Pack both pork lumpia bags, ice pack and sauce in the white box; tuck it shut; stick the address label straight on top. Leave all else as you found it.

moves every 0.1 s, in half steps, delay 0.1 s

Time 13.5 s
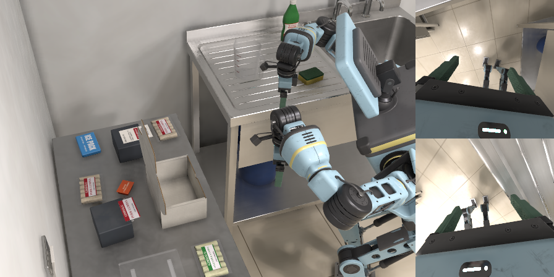C542 R576797631501600500516500599110e621755692 L558785526500600501515499599110e592750458

hold
R499494509500500504500
R499486520503500512500
R500472539505500524500
R501460558505500535500
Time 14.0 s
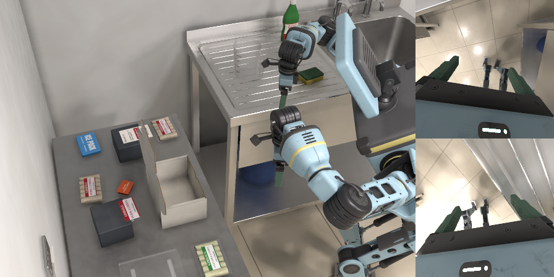C542 R576794636491600502516500599110e625755696 L558785526500600501515499599110e592750458

R501452568505500539500
R501452568505500541500
R501460556507500534500
R500470539504500522500
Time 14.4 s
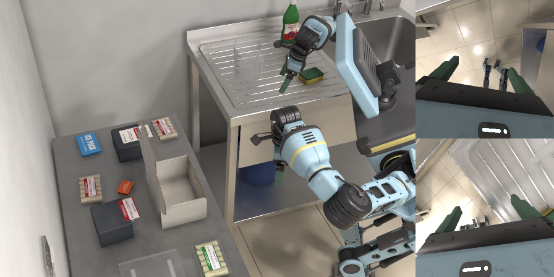C542 R576784650463593506515500599110e640757705 L559785526500600501515499599110e592750458

R500482522503500512500e528498510
R499494509
R499500503501500502500
hold
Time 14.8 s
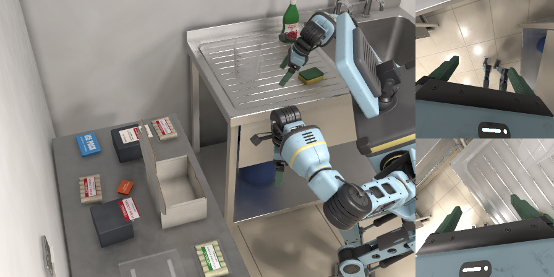C542 R576782653458591507515500599110e644757706 L558785526500600501515499599110e592750458

hold
R502496499 L500496500
R502488499e489506500 L500488500e492508501
R500476500e485504500 L500476500e486508503
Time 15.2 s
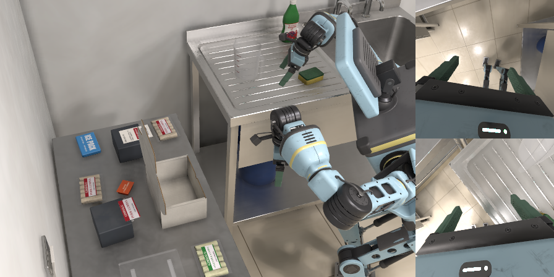C542 R576781653458591507515500599110e643757706 L559784526500600501515499599110e591750459

R497466499e487492499 L500466500e489498504
R500456500e486486497 L500458500e490490506
R502448499e485480495 L500448500501500502500e490482508
R502450499501500502500e490474496 L501450502e494476507
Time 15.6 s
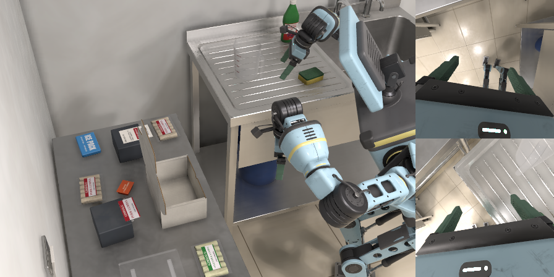C542 R576771653458590507515500599110e640754705 L559774526499600501515499599110e589748460

R500454500e494470496 L503454501e497472508
R500464500e499472496 L500464500e500472504
R500470500e499476498 L499470498e499476503
R500462500e497472497 L500462500e498472505
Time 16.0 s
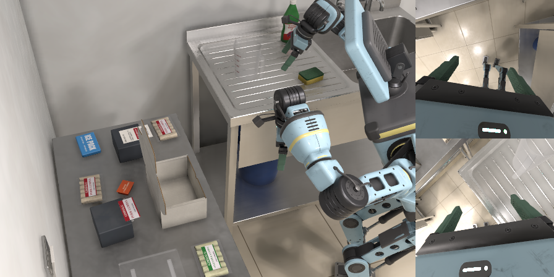C542 R577762653457590507515500599110e639748705 L559766526499600501515499599110e588742461

R500454500e499464496 L501454502e500466506
R502462499e501468497 L500460500e501468504
R502458499e500466496 L502458499499500503500e501468504
R500456500e503462497 L500456500e502466506
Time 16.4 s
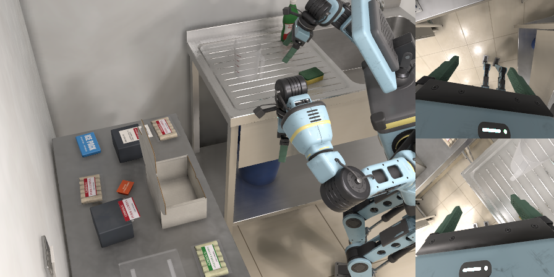C542 R577754653457590507515500599110e639743704 L559757526499600501515499599110e588737462

R500458500e503464497 L500458500e504466505
R500464500e503470497 L500466500e503470503
R500460500499500503500e505468496 L502462499e506466504
R500464500e507468497 L502464499e508468503
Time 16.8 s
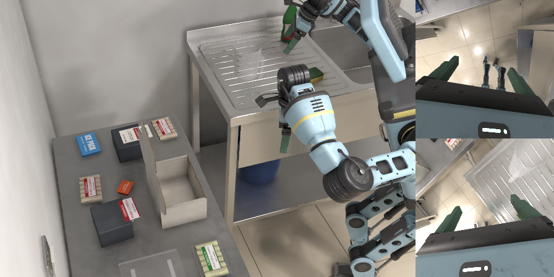C542 R577745653457590507515500599110e639735703 L559748526498600501515499599110e589730463

R502470499500500500500e505470496 L502470499e507472506
R502464499e506466493 L501464502e509468505
R500462500e508462493 L498462501e511464506
R500468500e510466492 L500468500e511470506
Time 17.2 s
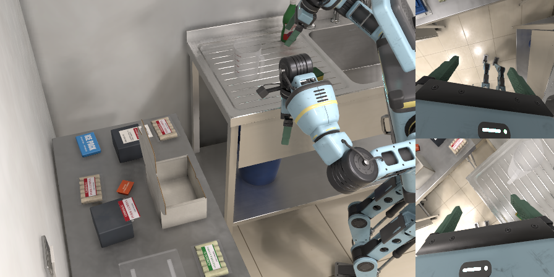C542 R577736653456590507515500599110e641725702 L559739526498600501515499599110e591720464

R497472499e510468492 L500472500e514472507
R497478499499500498500e513470490 L498478501499500498500e516470509
R496494501e510484492 L496494500e514480507
R494504502499500498500e502500495 L496504500501500497500
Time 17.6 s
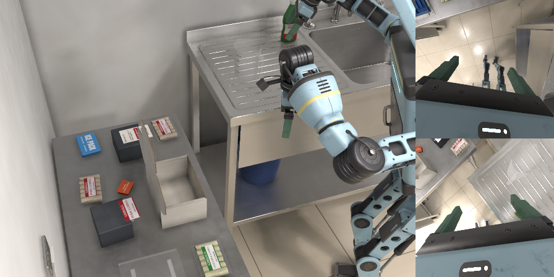C542 R577731653457590506515500599110e644719700 L559734526499600501515500599110e595714466

L496508501
R500498500500500500500 L498500501500500500500
hold
hold
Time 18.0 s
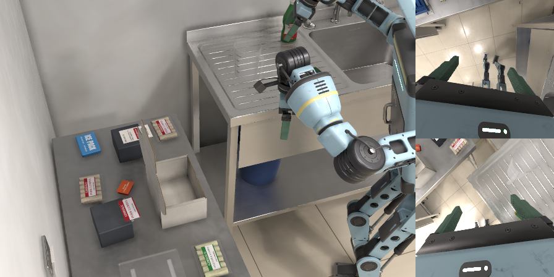C542 R576733653458591506515500599110e643721699 L558736526500600501515499599110e594715466

hold
B504500503
B512500509
R496500500 B521500516
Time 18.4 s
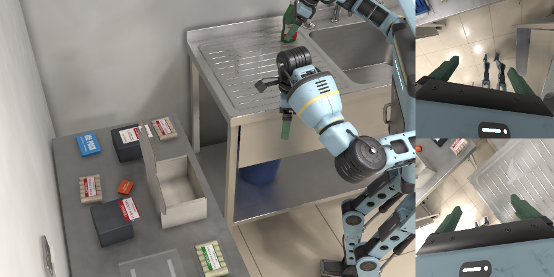C542 R574732652458590506514500599110e640720699 L558735525499600501514499599110e593715466

B529499522
B537499528
B544500533
B550501538
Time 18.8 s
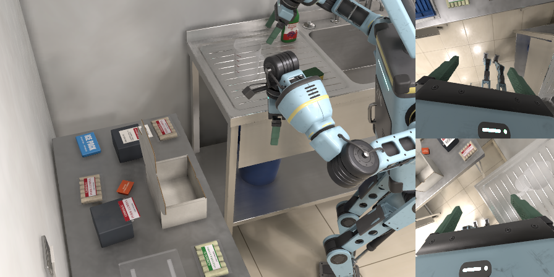C542 R555733646458591503507500600110e622721699 L547735519499600501507499600110e589715463

B556501542
B561501546
B564501549
B567501551
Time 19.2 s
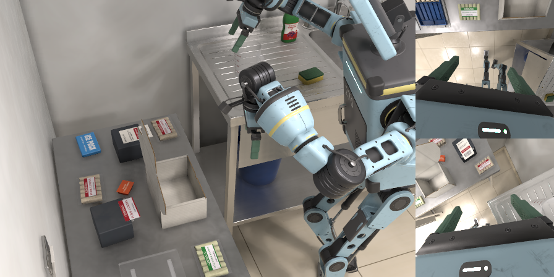C542 R520733631458591497494500600110e582720692 L530735504499600501494499600110e579715454

B569501552
B570501553
B569501553
B568501552
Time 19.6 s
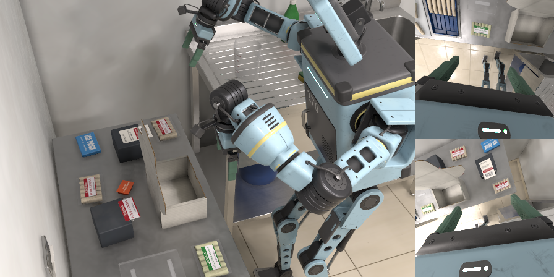C542 R481733608459591491478500598110e533720678 L511735483499600501478499598110e568715442

B565501550
B562501547
B558501544
B553501540
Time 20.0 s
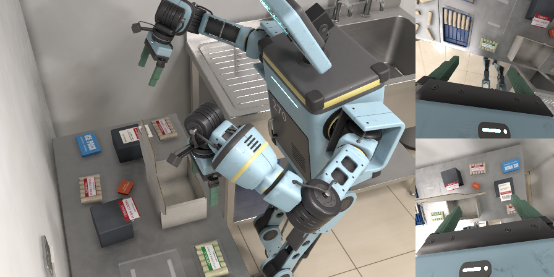C542 R446733577461591484462500593110e480720651 L496736459499600501462499593110e558715426

B546500536
B539500530
B532500524
B525500519
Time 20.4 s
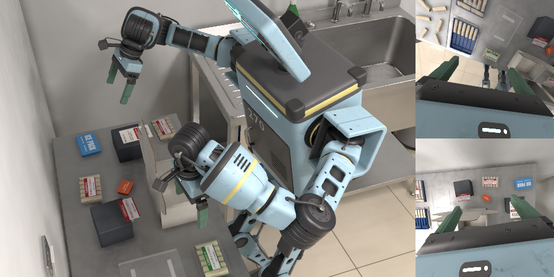C542 R429733558463591481454500589110e459720637 L489736445499600501454499589110e555715419

B516499513
B507499506
hold
L506496504
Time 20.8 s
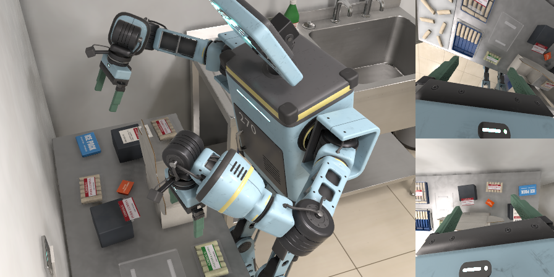C542 R424733551463591479451500587110e449720629 L487736440499600501451499587110e553715415

hold
hold
hold
hold
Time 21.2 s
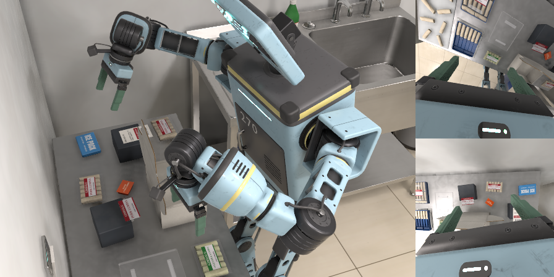C542 R424733552463591479452500587110e449720630 L488736440499600501451499587110e553715416

hold
hold
hold
R493518498497512497500
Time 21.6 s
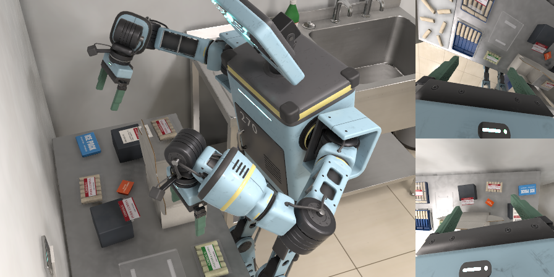C542 R424732552463591479452500587110e449720630 L488735441499600501451499587110e553715416

R486540497494526491500
R479564495494538485500
R475580497493548481500
R475590501495552476500
